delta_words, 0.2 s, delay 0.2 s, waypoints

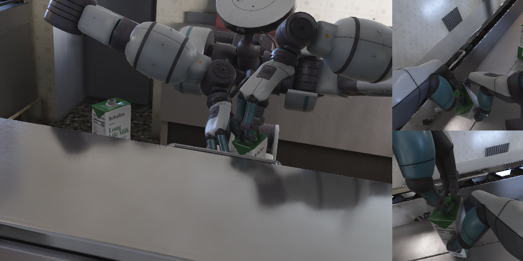R 158 570 1058, 54 74 -39, -57 -1 -82, 84, tips 22 3 153, 29 108 156, 6 107 155. L 167 474 1053, -1 100 1, 59 0 81, 18, tips 21 -38 153, 30 -77 155, 6 -77 154. Camera 689, 3 42 91, 100 -8 0

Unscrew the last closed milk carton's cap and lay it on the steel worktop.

R left 1 near 1 ccw 1 close 14t500514500i500499500m501490499 L near 3 ccw 46 close 15t502489497i500507498m500502499
